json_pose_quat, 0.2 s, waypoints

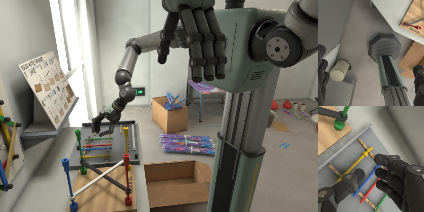R 495 -329 176, 58 -20 -79, 45 -73 51, 15, tips 0 -19 144, 23 14 146, 0 14 147, -23 14 146. L 441 259 603, 0 0 -100, 0 -100 0, 126, tips 0 76 145, 23 -74 147, 0 -74 147, -23 -74 147. Base. Camera 658 570 670, -44 -81 -38, -88 47 2
{"right": {"position": [0.495, -0.329, 0.176], "rotation": [0.200, 0.894, 0.310, 0.254], "gripper": 0.015, "thumb": [0.000, -0.019, 0.144], "index": [0.023, 0.014, 0.146], "middle": [0.000, 0.014, 0.147], "ring": [-0.023, 0.014, 0.146]}, "left": {"position": [0.441, 0.259, 0.603], "rotation": [0.001, -1.000, 0.000, 0.001], "gripper": 0.126, "thumb": [0.000, 0.076, 0.145], "index": [0.023, -0.074, 0.147], "middle": [0.000, -0.074, 0.147], "ring": [-0.023, -0.074, 0.147]}, "base": [0.000, 0.000, 0.000]}

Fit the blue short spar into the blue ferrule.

{"right": {"position": [0.497, -0.336, 0.171], "rotation": [0.213, 0.904, 0.274, 0.248], "gripper": 0.009, "thumb": [0.000, -0.013, 0.143], "index": [0.023, 0.011, 0.145], "middle": [0.000, 0.011, 0.146], "ring": [-0.023, 0.011, 0.145]}, "left": {"position": [0.440, 0.258, 0.603]}}
